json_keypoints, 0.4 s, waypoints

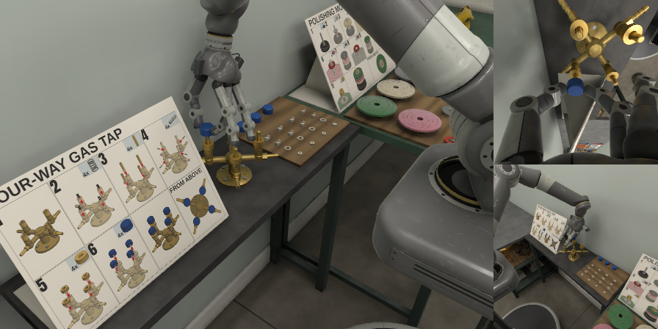R 632 21 164, -2 30 -95, -100 -1 2, 30, tips 0 -28 176, 30 105 171, 0 25 178, -30 104 171. Base. Camera 8 666 727, 49 -62 -61, -79 -62 0
{"arm": {"points": [635.0, -15.0, 278.8, 656.9, 21.4, 163.8, 607.2, 20.8, 164.9], "thumb": [0.0, -28.1, 175.9], "index": [30.3, 105.0, 171.3], "middle": [0.0, 24.9, 177.6], "ring": [-30.3, 104.1, 171.4]}, "base": [0.0, 0.0, 0.000]}

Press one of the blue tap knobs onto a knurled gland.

{"arm": {"points": [635.3, -14.6, 275.1, 649.8, 21.7, 160.3, 615.0, 21.2, 161.0], "thumb": [0.0, -23.9, 174.6], "index": [30.3, 104.3, 171.5], "middle": [0.0, 19.8, 176.6], "ring": [-30.3, 104.2, 171.3]}}
